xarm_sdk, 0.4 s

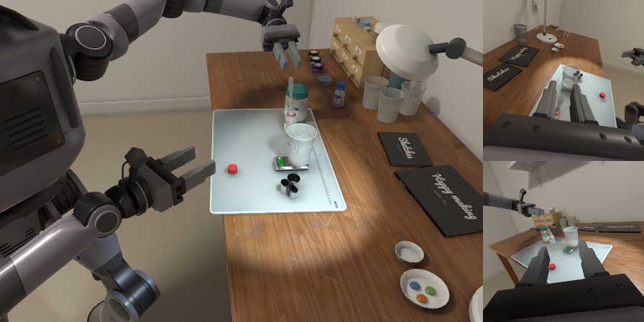R 349 257 149, 14 99 1, 99 -14 -1, 52. L 283 674 193, 76 -55 -34, -58 -81 0, 26. Camera 791 -167 606, -50 63 -60, 78 62 0
right.set_servo_cartesian([349.0, 257.4, 148.7, -36.8, -89.4, -61.4])
right.set_gripper_position(466)
left.set_servo_cartesian([282.7, 673.8, 193.5, 179.6, -70.3, -35.3])
left.set_gripper_position(238)

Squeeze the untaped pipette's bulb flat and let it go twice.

right.set_servo_cartesian([348.9, 257.4, 148.7, -39.4, -89.4, -58.8])
left.set_servo_cartesian([260.8, 689.7, 230.4, 179.5, -62.4, -35.2])
